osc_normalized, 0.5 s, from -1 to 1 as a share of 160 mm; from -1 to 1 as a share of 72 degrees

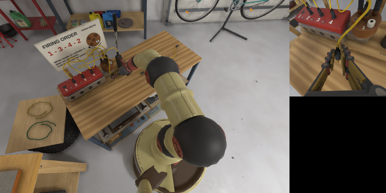R 653 -47 149, 53 48 -70, 47 -85 -22, 15. Base. Camera 27 149 957, 37 -29 -88, -62 -79 0

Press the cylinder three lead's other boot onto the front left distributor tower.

[0.287, -0.062, 0.410, 0.121, -0.363, -0.160, 1.00, 0.000, 0.000, 0.000]
